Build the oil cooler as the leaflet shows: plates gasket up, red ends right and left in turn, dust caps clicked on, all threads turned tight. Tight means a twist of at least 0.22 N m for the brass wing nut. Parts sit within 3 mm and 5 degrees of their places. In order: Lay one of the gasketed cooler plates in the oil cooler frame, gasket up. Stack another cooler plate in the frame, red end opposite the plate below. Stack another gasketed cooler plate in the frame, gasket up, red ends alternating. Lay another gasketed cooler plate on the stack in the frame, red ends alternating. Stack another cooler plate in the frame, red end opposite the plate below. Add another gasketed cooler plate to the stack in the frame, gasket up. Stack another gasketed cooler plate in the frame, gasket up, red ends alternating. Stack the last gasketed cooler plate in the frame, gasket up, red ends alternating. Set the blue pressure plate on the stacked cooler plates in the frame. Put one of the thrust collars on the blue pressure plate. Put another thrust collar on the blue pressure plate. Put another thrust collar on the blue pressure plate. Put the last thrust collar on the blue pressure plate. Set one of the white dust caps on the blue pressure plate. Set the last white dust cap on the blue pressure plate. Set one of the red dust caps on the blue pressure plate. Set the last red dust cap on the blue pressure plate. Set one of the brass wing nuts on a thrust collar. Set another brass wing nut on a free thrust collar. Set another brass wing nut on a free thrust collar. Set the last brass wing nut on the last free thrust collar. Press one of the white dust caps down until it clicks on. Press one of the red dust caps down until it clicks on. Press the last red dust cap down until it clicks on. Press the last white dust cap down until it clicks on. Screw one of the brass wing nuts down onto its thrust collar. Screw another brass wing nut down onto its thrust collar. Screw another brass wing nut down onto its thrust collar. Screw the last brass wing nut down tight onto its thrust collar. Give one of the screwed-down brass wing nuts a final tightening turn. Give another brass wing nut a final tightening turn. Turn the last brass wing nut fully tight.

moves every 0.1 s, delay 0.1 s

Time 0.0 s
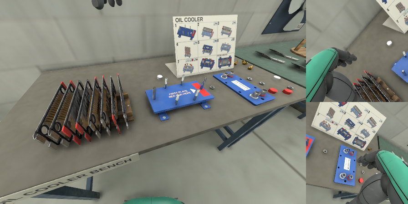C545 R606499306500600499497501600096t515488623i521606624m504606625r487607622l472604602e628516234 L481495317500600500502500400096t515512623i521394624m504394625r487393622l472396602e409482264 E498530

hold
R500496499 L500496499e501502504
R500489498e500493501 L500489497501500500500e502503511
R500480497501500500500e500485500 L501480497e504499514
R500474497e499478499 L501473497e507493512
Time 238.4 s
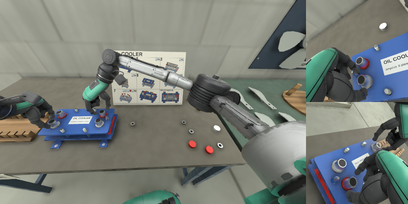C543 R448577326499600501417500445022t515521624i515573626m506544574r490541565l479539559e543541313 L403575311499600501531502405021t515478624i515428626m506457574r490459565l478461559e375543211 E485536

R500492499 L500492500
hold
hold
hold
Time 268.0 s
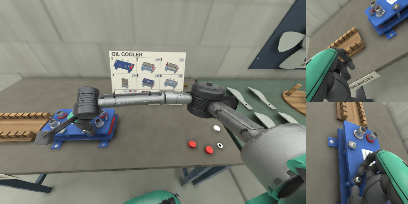C543 R438590306500600500412500547018t516524607i517569607m506544564r490542557l478541551e543548312 L372574259500600500508500400028t516483607i516424607m507456574r490460566l478461560e405495164 E485536

Rt500492500i499508500m500500506r500499505l500499504
Rt500495499i499503500m500500506l501499506
Rt500497499i500498500m500499505r500498503
Rt500500499i500498500m500499504r500499505l501499504
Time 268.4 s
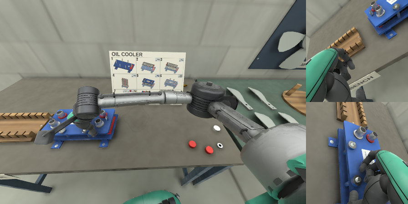C543 R438590306500600500412500547027t516517607i516576607m506544571r490541562l478540556e543548312 L372574259500600500508500400028t516483607i516424607m507456574r490460566l478461560e405495164 E485536

R500498500t500502500r500500504
R500495500t500506499i500496499m500500499r500501500l500500499
R500488500t500509498i501492497m500500497r500500497l500500497
R504482499500499499500t501509498i501492497r500500497l501500497
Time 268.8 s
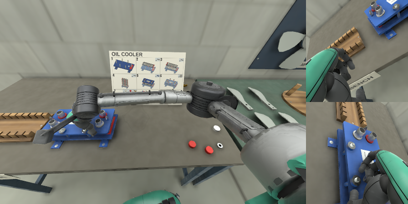C543 R438587306500600500412500547019t516522606i517570606m506543573r490540564l479539558e543547312 L372574259500600500508500400028t516483607i516424607m507456574r490460566l478461560e405495164 E485536

R523476499500493499500t501498501i500502501m500500502r500500502l500500502
R545474499500486500500t500496502r500500502l500500502
R563483499500481500500e566493502
R571493498500478500500r500500501l500500501e574496494 L502499500
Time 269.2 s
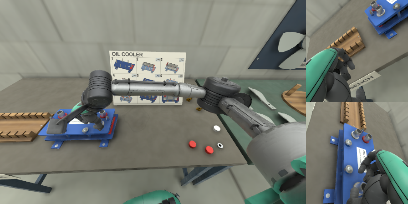C543 R454578306500600501405500531021t517522607i517572607m506543574r490540565l479539559e560543313 L372574259500600500508500400028t516483607i516424607m507456574r490460566l478461560e406495164 E485536

R573498497499477500500e576500484
R572499497499476499500e574499476
R572500497499476499500e569495469
R572501497499477499500
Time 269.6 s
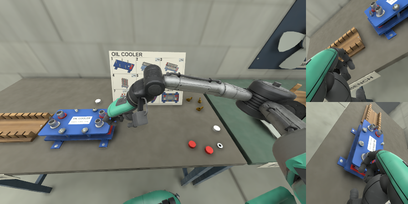C543 R483578304500600500400500498021t516521607i517572607m506543574r490540566l479539559e591543304 L372575259500600500508500400028t516483607i516424607m507456574r490460566l478461560e405495164 E485536

R572500497499477499500
R573500497500476499500
R573500497500476499500
R572501497499477499500
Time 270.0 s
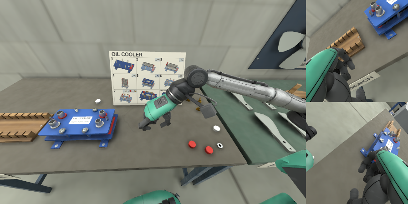C543 R513578303500600501406500466021t516521607i517572607m506543574r490540566l479539559e613538285 L372575259500600500508500400028t516483607i516424607m507456574r490460566l478461560e405495164 E485536

R571503497499477499500
R571508498499477499500
R570515498499477499500
R569520497499478499500
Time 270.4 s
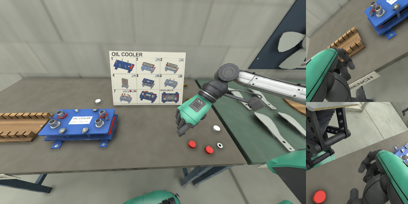C543 R543581302499600501422500437021t516521607i517572607m506543574r490540566l479539559e623530267 L372575259500600500508500400028t516483607i516424607m507456574r490460566l478461560e405495164 E485536

R568524497499478498500
R566526498499479498500
R560524498499481499500e504495484
R551521498500484499500
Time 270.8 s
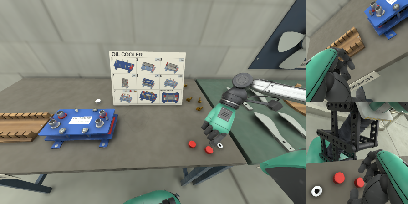C543 R569591300500600500443500418021t516521607i517572607m506543574r490540566l479539559e626525257 L372574259500600500508500400028t516483607i516424607m507456574r490460566l478461560e405495164 E485536

R534519499500489499500
R519518499500494499500
R508512500500497499500
hold
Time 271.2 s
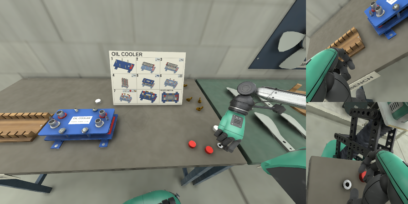C543 R579598300500600500453500412021t516521607i517572607m506543574r490540566l479539559e626525256 L372574259500600500508500400028t516483607i516424607m507456574r490460566l478461560e406495164 E485536

R500500500
hold
R500501500
R498509500
R497518500
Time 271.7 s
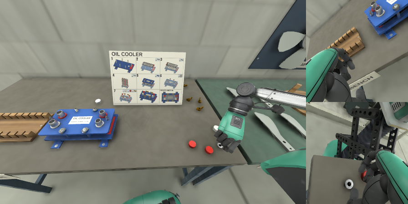C543 R579598300501600500453500412021t516521607i517572607m506543574r490540566l479539559e626525257 L372574259500600500508500400028t516483607i516424607m507456574r490460566l478461560e406495164 E485536

R497521500
R498519501
R499516500
R499512500t501503499i500497500
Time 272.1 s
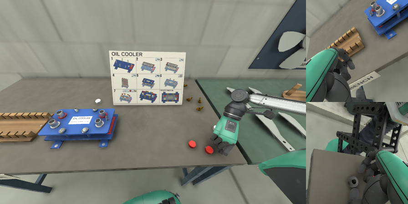C543 R578607300501600500453500412021t516521607i517572607m506543574r490540566l479539559e626528259 L372574259500600500508500400028t516483607i516424607m507456574r490460566l478461560e406495164 E485536

R500506500t501505499i500495500
Rt501505500
Ri500496501
Ri500496501
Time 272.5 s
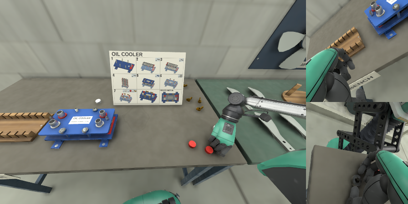C543 R578609300501600500453500412015t517526606i517568607m506543574r490540566l479539559e626528260 L372574259500600500508500400028t516483607i516424607m507456574r490460566l478461560e406495164 E485536

Ri500496501
Rt500502500i500496501
Rt500503500i500496501
Rt500504500i500496501
